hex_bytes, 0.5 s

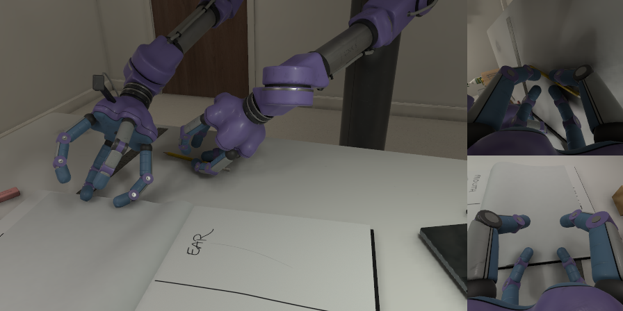R -258 376 623, -29 54 -79, -53 60 60, 79, tips 0 -50 179, 50 0 179, 0 49 179, -50 0 179. L -91 402 793, -66 65 39, 76 54 37, 28, tips 0 23 178, 24 0 179, 0 -24 179, -23 0 179. Camera 430, -2 46 89, 100 4 0

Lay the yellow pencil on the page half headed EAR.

8007FF8008008008008598008008008008008008008008008008008007EF815813800800800E918007AF7FE7A180080680086680884F807801
